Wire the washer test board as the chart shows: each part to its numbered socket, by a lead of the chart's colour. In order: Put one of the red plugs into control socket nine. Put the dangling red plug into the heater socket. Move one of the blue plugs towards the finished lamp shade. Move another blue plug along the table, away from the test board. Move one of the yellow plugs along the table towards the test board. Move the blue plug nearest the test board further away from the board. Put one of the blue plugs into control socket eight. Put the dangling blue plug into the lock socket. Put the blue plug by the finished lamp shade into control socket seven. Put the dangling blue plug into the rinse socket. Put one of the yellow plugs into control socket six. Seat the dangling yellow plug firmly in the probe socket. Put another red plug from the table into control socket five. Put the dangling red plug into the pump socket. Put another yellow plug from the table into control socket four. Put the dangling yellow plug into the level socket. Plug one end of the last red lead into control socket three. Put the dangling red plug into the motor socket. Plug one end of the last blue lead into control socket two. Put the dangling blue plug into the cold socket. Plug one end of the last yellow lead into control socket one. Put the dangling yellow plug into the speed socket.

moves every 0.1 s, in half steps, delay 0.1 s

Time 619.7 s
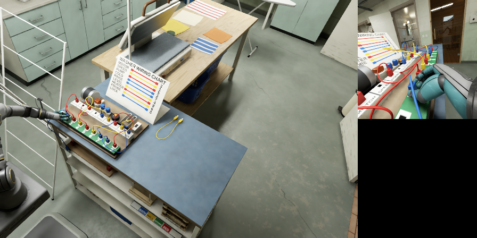C547 R366795510547557568584495445023t513523605i518558605m502558605e321722431

Rt500499500i500501500
Ri500499500m500499500
hold
R500498498
R496492491
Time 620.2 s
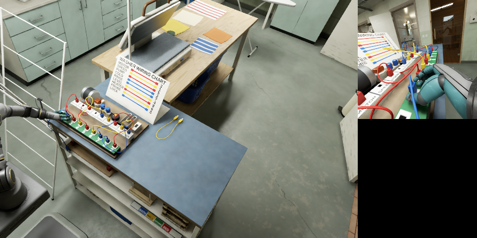C547 R366795510547556568584495445031t513518605i518561605m503561605e321722431

R491482482
R488468469e492470470
R488456459
R488444449
R488440437
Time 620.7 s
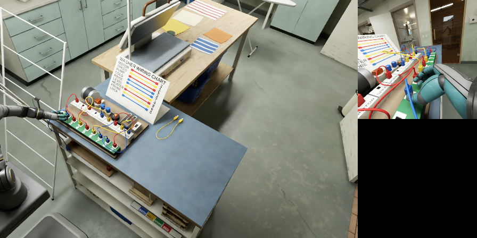C547 R363790507547556568584495446030t513518605i518561605m503561605e320718427

R484448415
R481466400
R473500397498500498500
R467536408
R462582435496500497500
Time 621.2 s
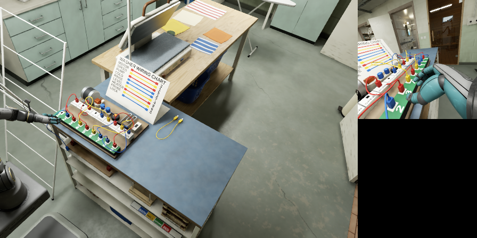C547 R359782490547556568584495446030t513518605i518561605m503561605e323707413

R459616461494498497500
R459644482
R459656490496498499500e427594573
R461664490495498503500e429606570
R465664489
